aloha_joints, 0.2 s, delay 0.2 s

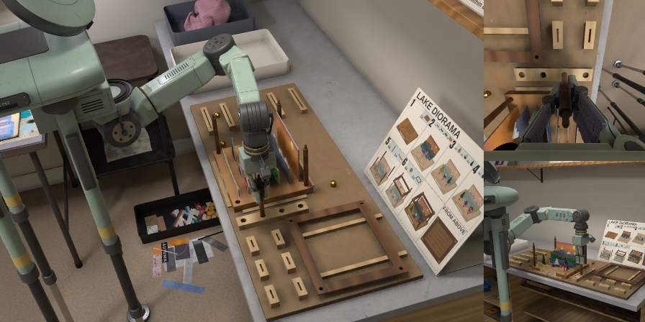R joints -8 107 82 112 71 91 -7, 510 -343 119, 0 0 -100, -99 14 0, 11. Torso joints 618. Base. Camera 117 -1370 1126, 25 73 -63, 92 -39 -9
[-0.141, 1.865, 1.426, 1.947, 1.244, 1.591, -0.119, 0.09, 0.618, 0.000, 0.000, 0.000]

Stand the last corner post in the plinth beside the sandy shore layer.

[-0.141, 1.885, 1.398, 1.930, 1.216, 1.613, -0.112, 0.00, 0.618, 0.000, 0.000, 0.000]
